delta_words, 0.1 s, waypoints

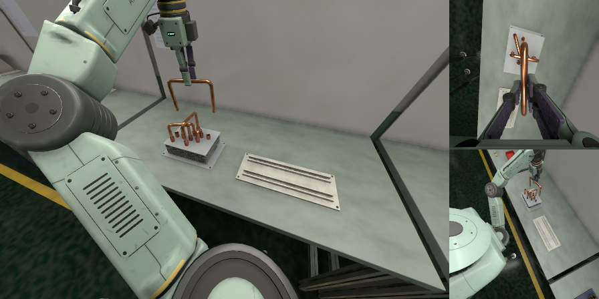R -112 165 487, 5 100 9, 14 -9 99, 12. Base. Camera 491, 0 70 72, 100 0 0

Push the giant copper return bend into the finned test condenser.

R left 27 down 26 away 16 tipnear 2 cw 2 tipleft 1 close 12 B500500500
